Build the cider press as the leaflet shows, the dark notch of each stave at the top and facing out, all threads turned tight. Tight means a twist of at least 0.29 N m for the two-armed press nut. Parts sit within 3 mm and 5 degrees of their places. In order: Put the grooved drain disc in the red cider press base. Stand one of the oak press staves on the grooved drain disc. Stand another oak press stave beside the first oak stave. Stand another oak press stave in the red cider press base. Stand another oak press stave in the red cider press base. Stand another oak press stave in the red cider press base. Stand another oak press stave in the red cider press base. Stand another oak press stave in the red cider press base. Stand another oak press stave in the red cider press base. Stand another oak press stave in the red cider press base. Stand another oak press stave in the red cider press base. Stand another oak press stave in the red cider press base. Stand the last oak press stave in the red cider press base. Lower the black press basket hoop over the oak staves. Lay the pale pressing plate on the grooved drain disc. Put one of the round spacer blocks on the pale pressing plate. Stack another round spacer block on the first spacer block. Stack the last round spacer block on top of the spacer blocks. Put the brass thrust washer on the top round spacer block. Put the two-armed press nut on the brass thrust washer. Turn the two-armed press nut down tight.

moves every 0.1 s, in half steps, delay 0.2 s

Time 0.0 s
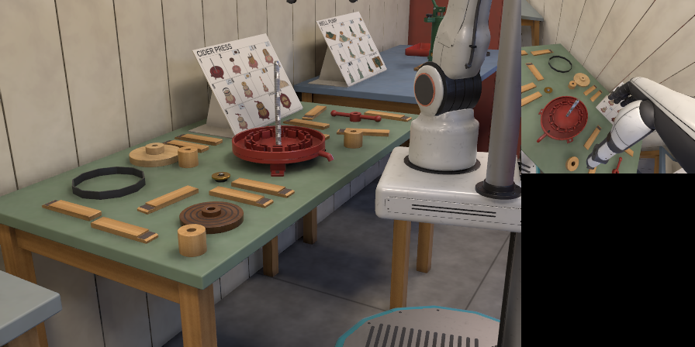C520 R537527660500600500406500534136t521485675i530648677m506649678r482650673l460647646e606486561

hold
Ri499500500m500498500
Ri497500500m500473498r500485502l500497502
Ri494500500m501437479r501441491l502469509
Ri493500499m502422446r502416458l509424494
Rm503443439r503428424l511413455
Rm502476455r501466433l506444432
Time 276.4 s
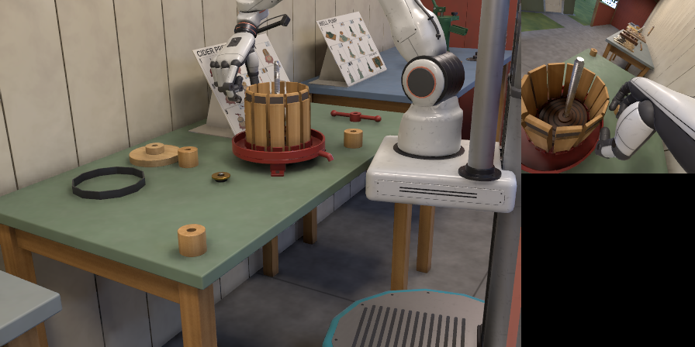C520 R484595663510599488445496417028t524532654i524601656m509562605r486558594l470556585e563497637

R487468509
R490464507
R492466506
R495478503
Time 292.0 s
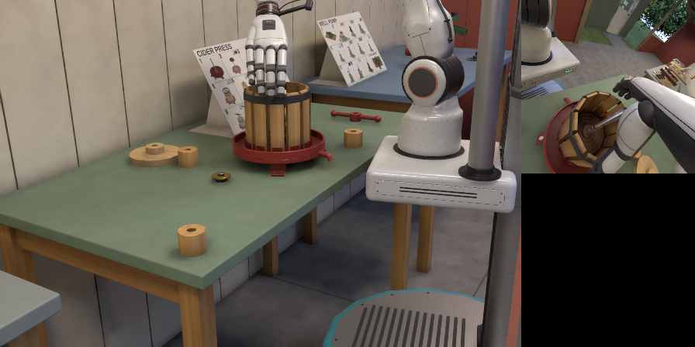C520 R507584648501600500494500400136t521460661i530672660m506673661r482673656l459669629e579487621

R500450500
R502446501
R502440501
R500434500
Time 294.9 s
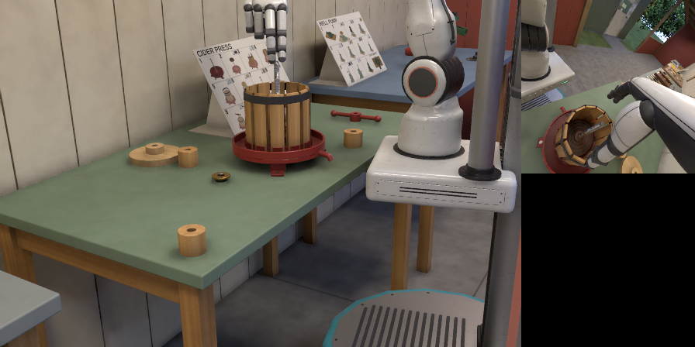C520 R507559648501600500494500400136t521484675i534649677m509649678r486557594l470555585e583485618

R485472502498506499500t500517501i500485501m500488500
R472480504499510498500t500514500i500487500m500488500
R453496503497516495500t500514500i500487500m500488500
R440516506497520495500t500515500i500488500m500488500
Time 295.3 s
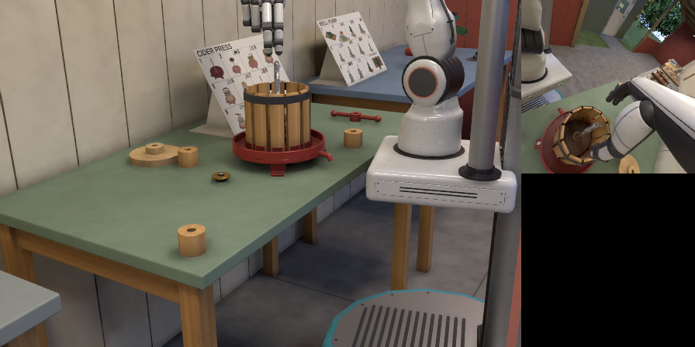C520 R504554648501600499491499400114t521501676i534634678m509638678r486557594l470555585e582486619

R427530506497522495500t500515500i500487500m500488500
R421538506499524496500t500511500i500487500m500488500
R423544507501526496500t500503500i500495500m500488500
R423546507501526498500t500501500i500495500m500489500
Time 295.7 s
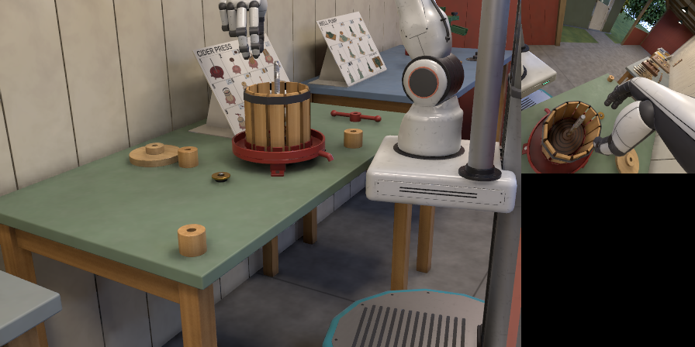C520 R491558650506600495476497403081t521518676i534618678m509624678r486557594l470555585e573489624

R424546505502524501500t500502500i500497500m500495500
R426546506504522501500t500499500i500499500m501500500
R426546506503522503500t500506500i500497500m500498500r499500499l500500499
R427548506503524503500t500501500i500499500r499500500l500500501
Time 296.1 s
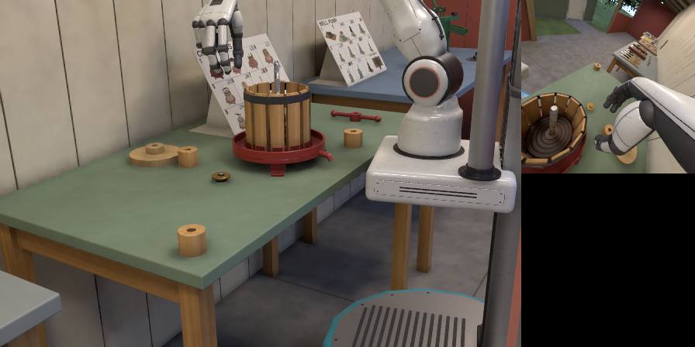C520 R473568652509599494458498409069t521521676i534611678m509612678r486557594l470555585e563494630

R427550506503524503500t500505500i500497500r500500499l500500499
R427550506505522506500t500499500i500501500r500500501l500500501
R427550506507522506500i500501500
R427550506507522506500i500501500
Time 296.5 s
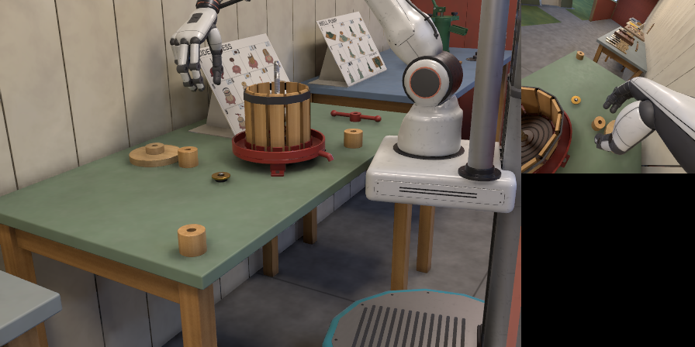C520 R457579653509599494443500418064t521524676i534609678m509610678r486557593l470556584e553500634

R428550504505520506500l501500500
R428554504504520507500
R432556505506520508500
R434556506506520508500
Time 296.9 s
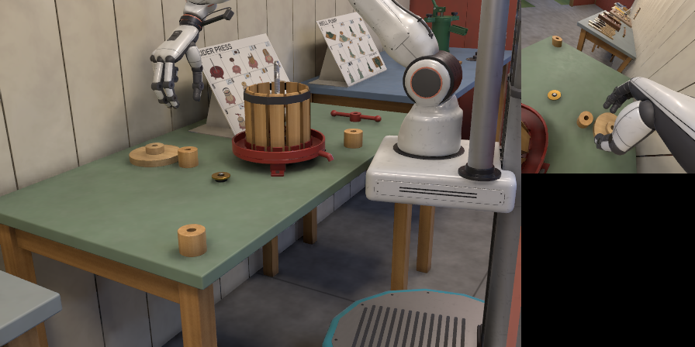C520 R443589655508600495432501426066t521523676i534610678m509610678r486557594l470556585e545507636

R436558504506520508500
R440564506506518508500
R455562504506512508500
R470558502506508508500
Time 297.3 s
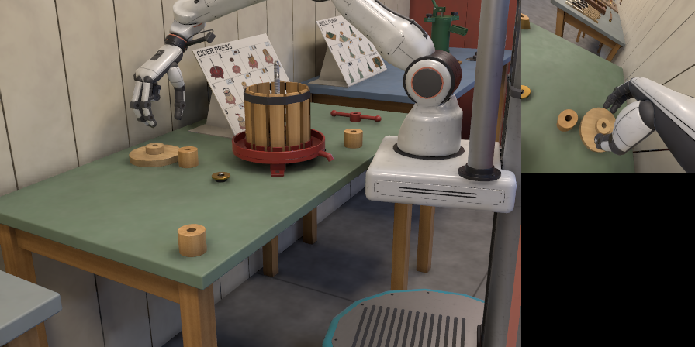C520 R428602656504600497422501437066t521523676i534610678m509610678r486557594l470556585e537515637

R485546502
R496534501
R500514500501502502500
hold
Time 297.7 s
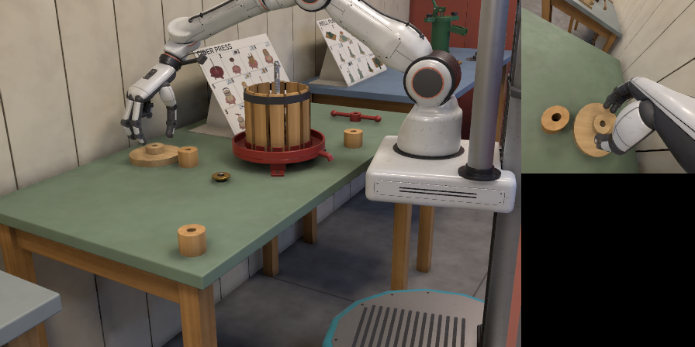C520 R420615657501600499418501443066t521523676i534610678m509610678r486557594l470556585e532521638

hold
hold
R499508504
R496518505
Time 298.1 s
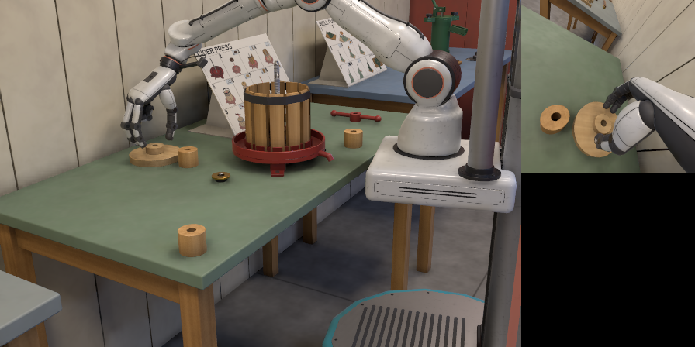C520 R420617657500600500418500443066t521523676i534610678m509610678r486557594l470556585e532521638

R497522503
R500518500
R502512499
R502506501
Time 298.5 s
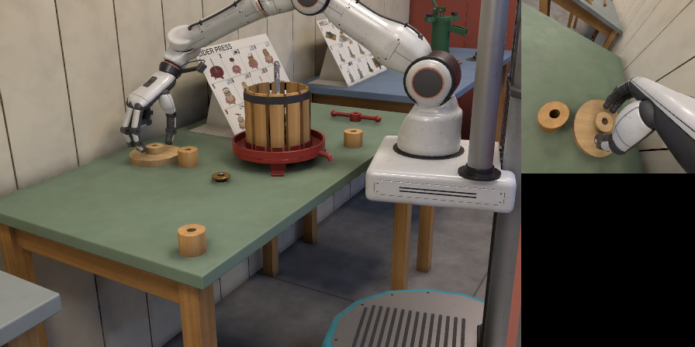C520 R419621658501600500418500443066t521523676i534610678m509610678r486557594l470556585e531523638

hold
hold
R502498499t500502500i500497500m500497500
Rt500508500i500492500m500492500
Rt500512500i500488500m500488500
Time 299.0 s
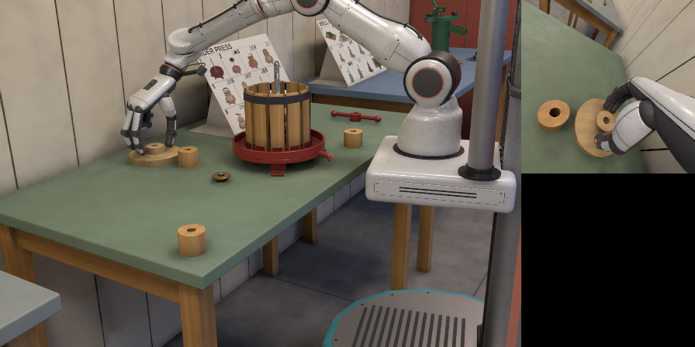C520 R419622658500600500418500443066t521523676i534610678m509610678r486557594l470556585e531524638

Rt500511500i500488500m500488500
Rt500510500i500489500m500489500
Rt500499500i500499500m500500499
Rt501506499i499498499m500498499r500500498l500500498
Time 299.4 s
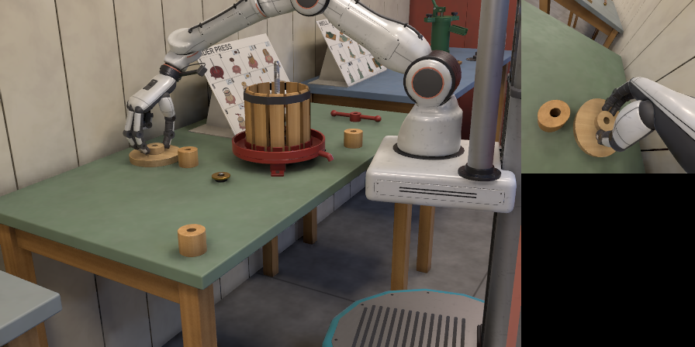C520 R419622658500600500418500443045t521532677i534599678m509599678r486557594l470556585e531524638

Rt501513497i499496498m500496497r500500496l500500496
Rt501517496i499493498m500493498r500500496l501500496
R502498501499500502500r500500496l501501496
Rt501517496i499490498m500491497r500500496l501501496
Rr500500496
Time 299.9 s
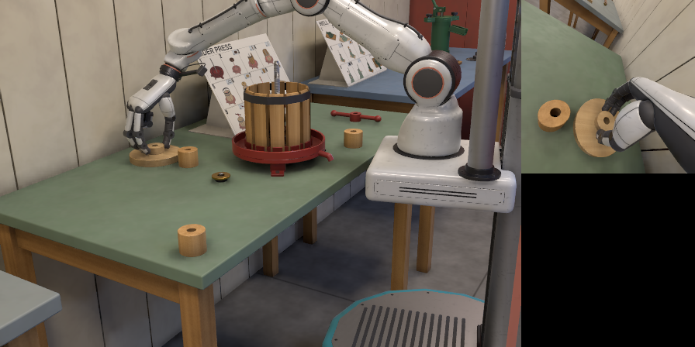C520 R419622658500600500418500443044t521533676i534598678m509598678r486557591l470556582e531524638

Rr500501496l500501497
R502494501m500491498r500501496l500501497
R504478499500498500500
R509454498r500501496l500501497
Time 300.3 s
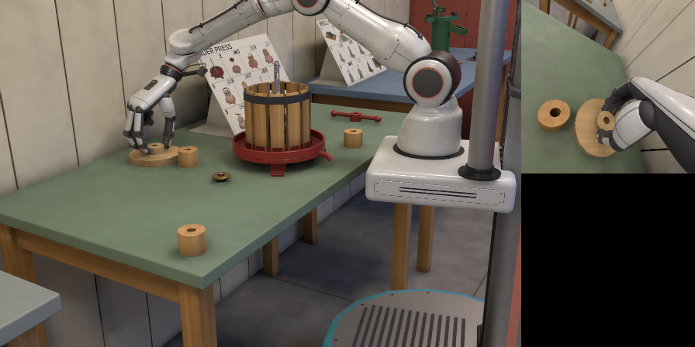C520 R419622658500600500418500443043t521534676i534598678m509598677r486557586l470557578e531523638

R525426499498494499500
R547406497495490496500
R564400496493486494500i498491498r499502498l500501498
R574402494493482494500
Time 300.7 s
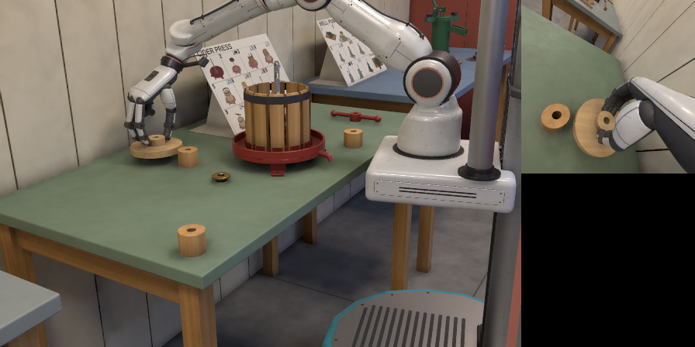C520 R422614658500600499419500441043t521533676i534598678m509598678r486558582l469558574e534519638

R581408494493482494500
R581408492493482494500
R586408492495480494500
R588412492495478496500
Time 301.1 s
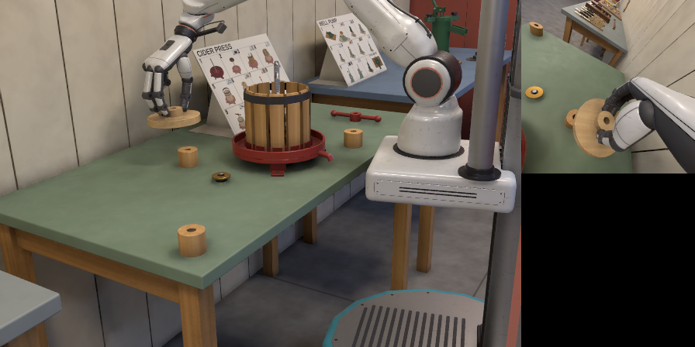C520 R437593656502600496426499432043t521533676i534598678m509598678r486560580l469559572e544508636

R590412491495478496500
R590414493497478497500
R590416491497476497500
R595416490498476499500
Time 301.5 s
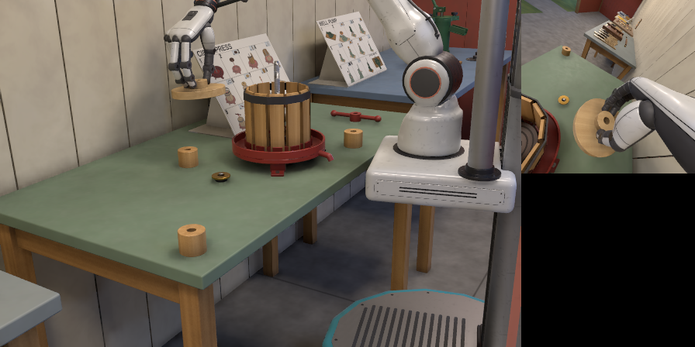C520 R455574654504600494437498422043t521533676i534598678m509598678r486560580l469559572e556498632

R598420491500476500500
R603428490502474501500
R609440490502470501500
R612454489501466502500
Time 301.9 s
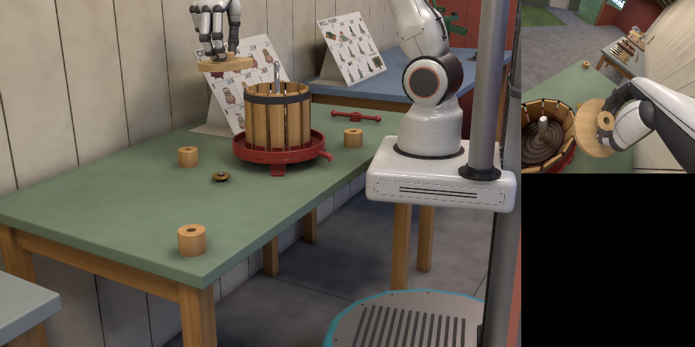C520 R475557651502600495452497412043t521533676i534598678m509598678r486560580l469559572e569491626

R607476489502466501500
R595498490502470499500
R562520495501480496500
R530532496499490496500
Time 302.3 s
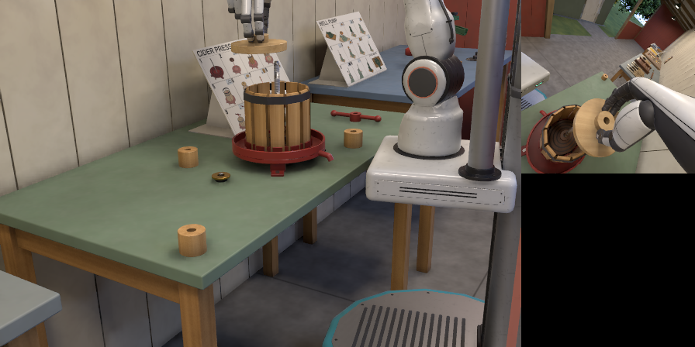C520 R498547649499600499474499404043t521533676i534598678m509598678r486560580l469559572e582486618

R511524499499496496500
hold
hold
hold
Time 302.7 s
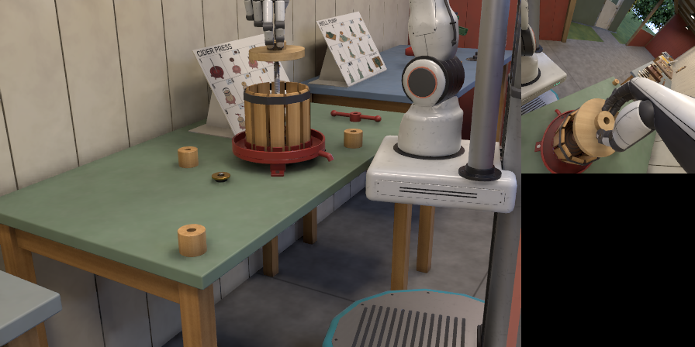C520 R507552648499600500483500401043t521533676i534598678m509598678r486560580l469559572e586485616

R502502501499500502500
R500506500
R500508500
R500506500
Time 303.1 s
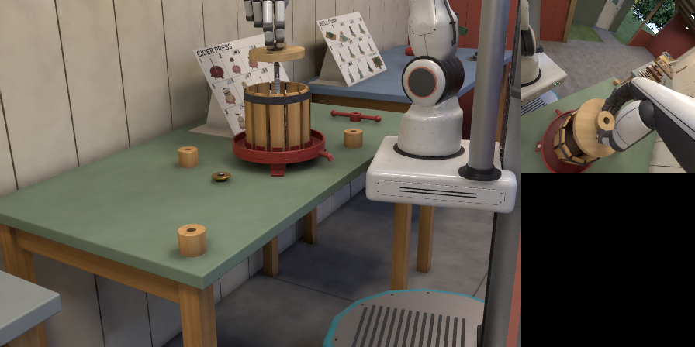C520 R507553648500600500483500401043t521533676i534598678m509598678r486560580l469559572e586485616

R502506501
R502508501
R502508499
R502508499
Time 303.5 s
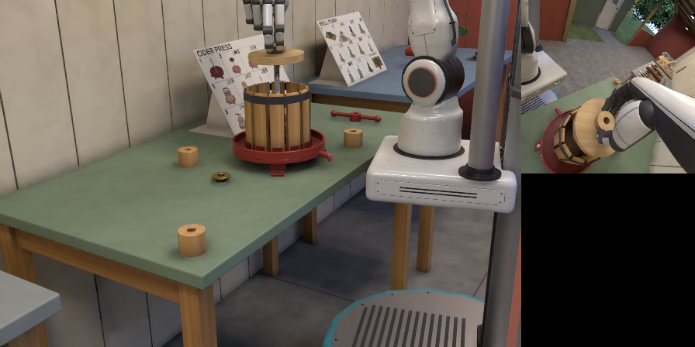C520 R506555648499600500483500401043t521533676i534598678m509598678r486560580l469559572e586485616

R502508499
R502510501
R502508501
R500508500
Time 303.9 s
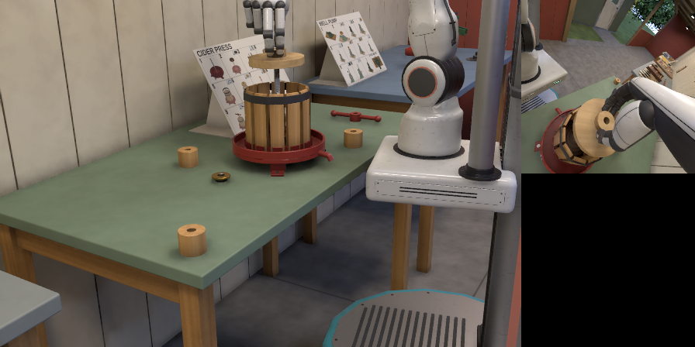C520 R506557648499600500483500401043t521533676i534598678m509598678r486560580l469559572e586485616

R500508500
R502510499499500502500
R502510499
R502508501
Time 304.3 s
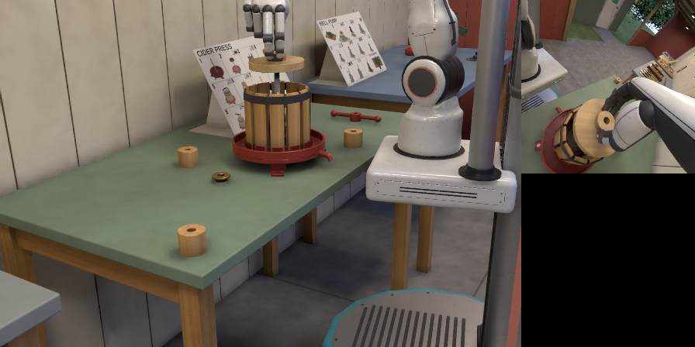C520 R506559648499600500483500401043t521533676i534598678m509598678r486560580l469559572e585485616

R502508501
R502508499
R502508499
R500508500
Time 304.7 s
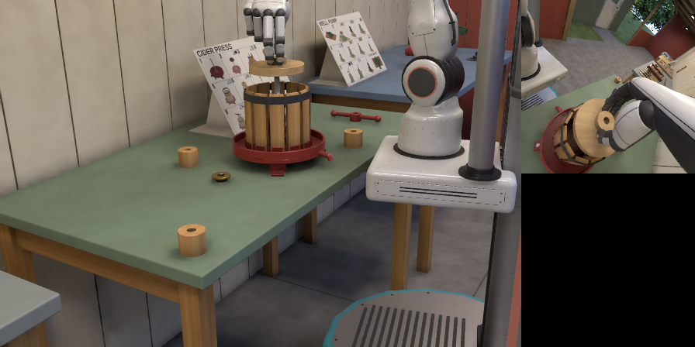C520 R506562648499600500483500401043t521533676i534598678m509598678r486560580l469559572e585485616

R500508500
R502508501
R502508499
R502510499
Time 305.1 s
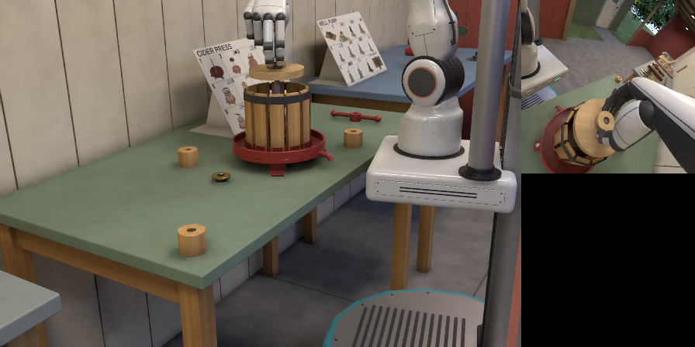C520 R506564648499600500483499401043t521533676i534598678m509598678r486560580l469559572e585485617

R502510501
R502508501
R502508501
R502508499
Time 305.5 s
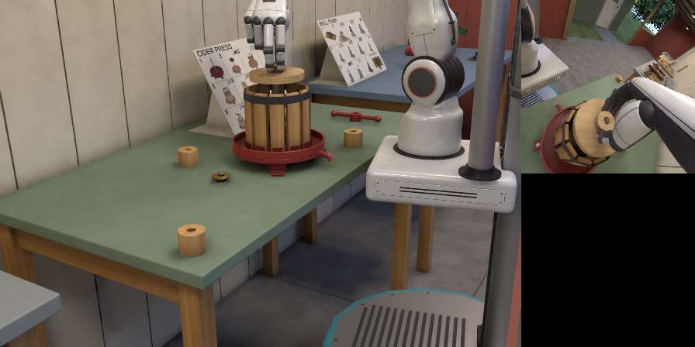C520 R506567648499600500483500401043t521533676i534598678m509598678r486560580l469559572e585485617

R501508498
R500508500
R502508501t502517497m500490497r500501499
R502508501
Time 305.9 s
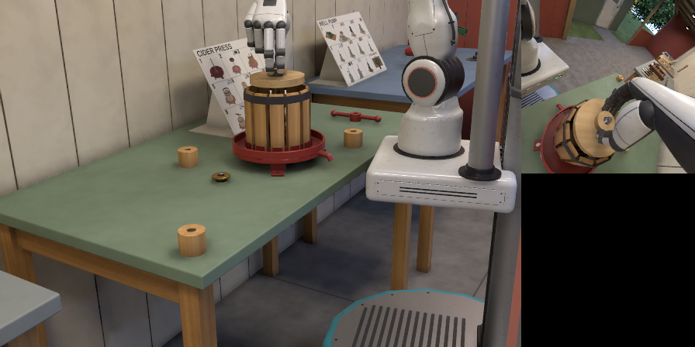C520 R506569648499600500483500401043t521533676i534598678m509598678r486560580l469559572e585485617

R502508499
R502510499
R502508499
R500508500
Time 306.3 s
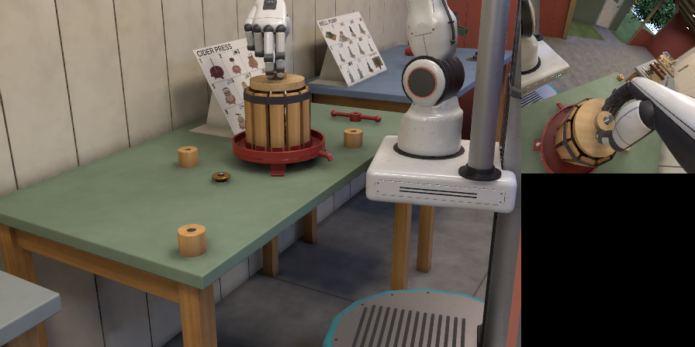C520 R506572648499600500483500401043t522533677i534598678m509597678r486561579l469559572e584485617

R500508500
R502508501
hold
R502500499t500518496m500491497
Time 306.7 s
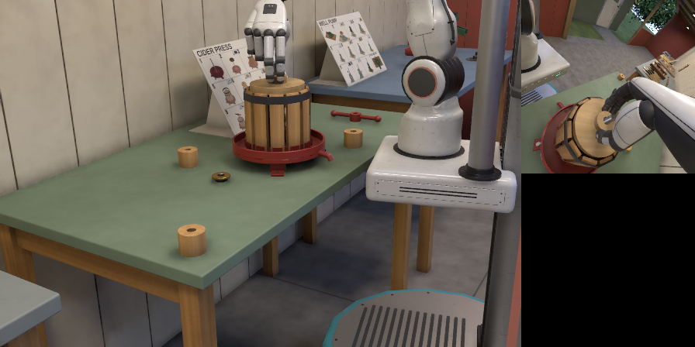C520 R506574648499600500483500401043t522533677i534597678m509597678r486561579l469559572e584485618

hold
hold
R502514501
R502532501
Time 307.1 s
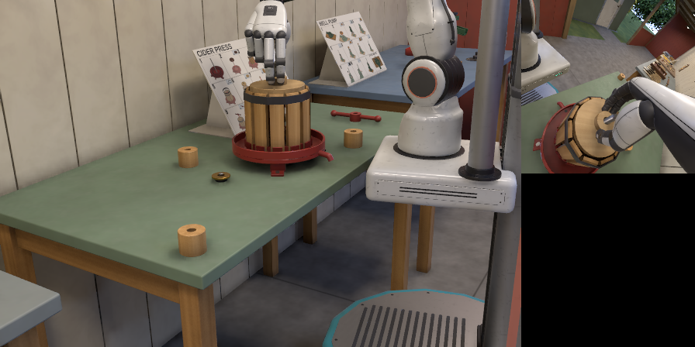C520 R506575648498600500483500401043t522533677i534597678m509597678r486561579l469559572e584485618

R502544501500502500500
R500546500
R502544499
R501536498
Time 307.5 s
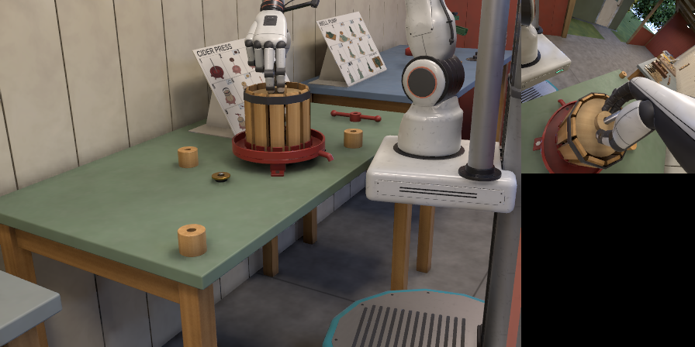C520 R506581648499600500483500402043t522533677i534597678m509597678r486561579l469559572e582486619

R502518499
R502504499
hold
hold
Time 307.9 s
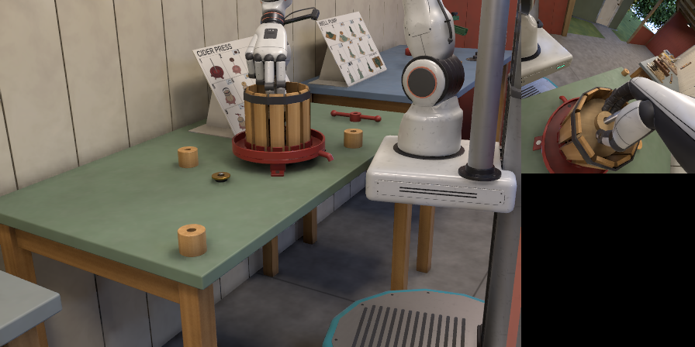C520 R506590648499600500482500402043t522533677i534597678m509597678r486561579l469559572e580486621

R502498501t500509498i500496499m500496498
Rt500501500i500500501m500499500
Rt500499500i500501500m500501500
Rt500498500i500502500m500502500
Rt500498500i500502499m500502500
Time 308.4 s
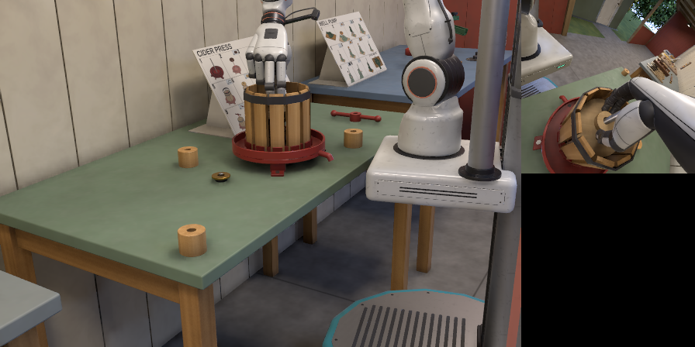C520 R506590648499600500482500402045t522532677i534598679m509598678r486561579l469559572e580486621

Rt500497500i500504500m500505500r500499502l500499502
Rt500499500m500504500
Rr500497509l501497507
Rr500498506l501498505
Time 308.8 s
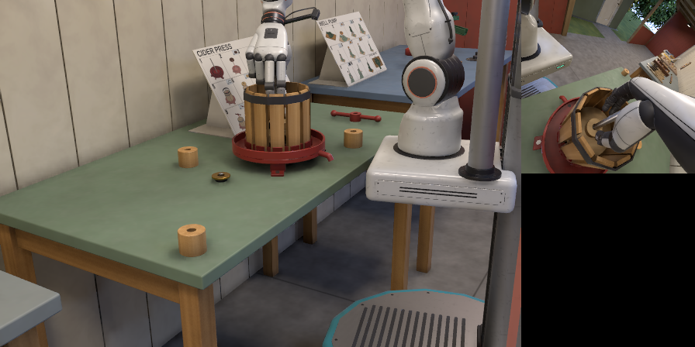C520 R506590648499600500482500402051t522529677i534601678m509602678r486560580l468559573e580486621

Rr500497506l501498508
Rr500499507
Rl501499505
hold
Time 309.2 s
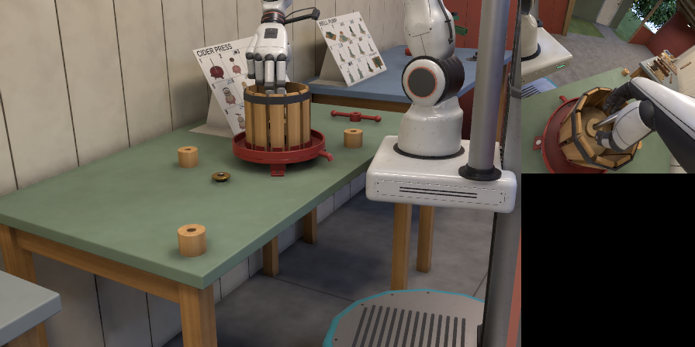C520 R506590648499600500482500402052t522529677i534603678m509603678r486557588l469556580e580486621

R500492500l501500502
R500478500
R501464498
R502456499
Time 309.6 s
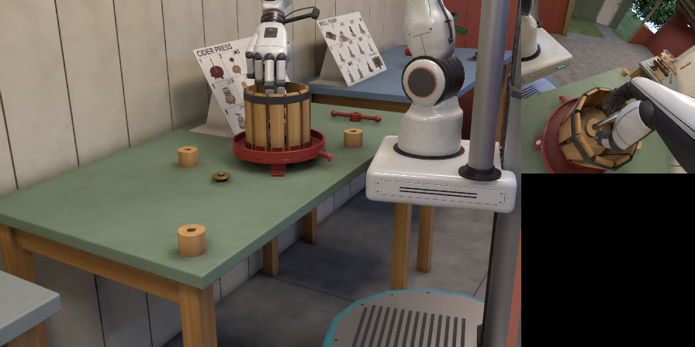C520 R506588648499600500482500402052t522529677i534603678m509603678r486557593l470555584e580486620

R502450501
R502444501
R502438501t499495500i500506500m500505500
R500430500t499491500i500509500m500509500
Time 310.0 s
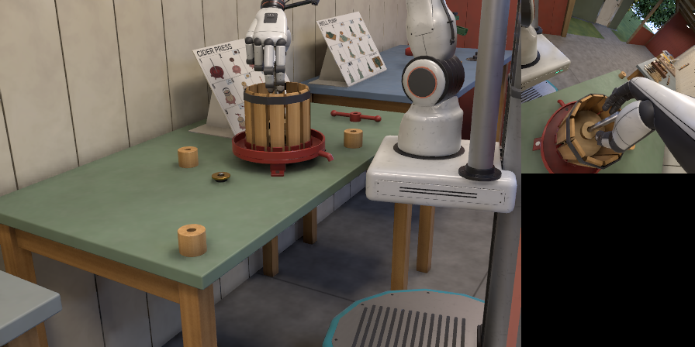C520 R506578648498600500482500402052t522529677i534603678m509603678r486557593l470556585e583485618

R501422502
R503418503t500495500
R513430506
R530458513499498498500
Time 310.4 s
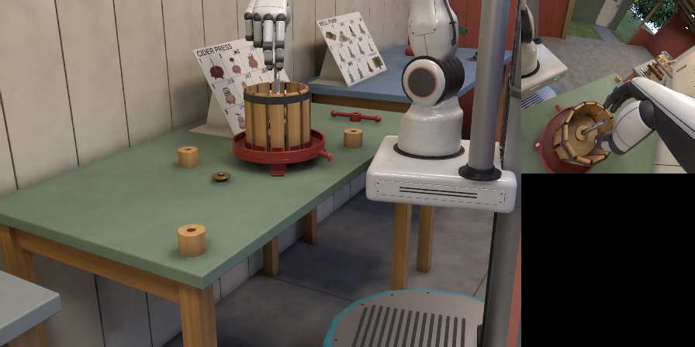C520 R506565648498600500482500402067t521522677i534611678m509611678r486557593l470556585e586485616

R553496526499498496500
R573530536499498496500
R588554540499496498500
R593564539
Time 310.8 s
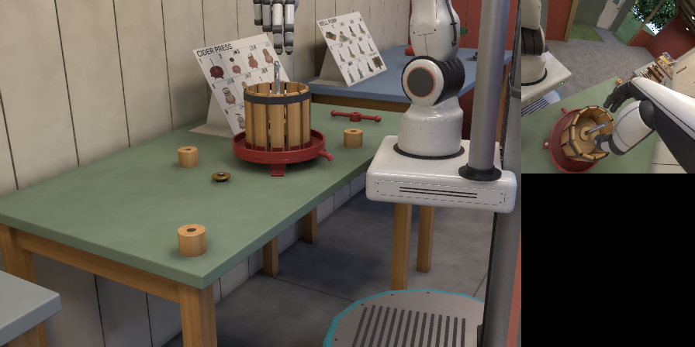C520 R513555651499600500483500401070t521521677i534611678m509612678r486557593l470556585e588484615

R593572537499500498500
R593578537499504496500
R586584535499508496500
R582590534501510498500
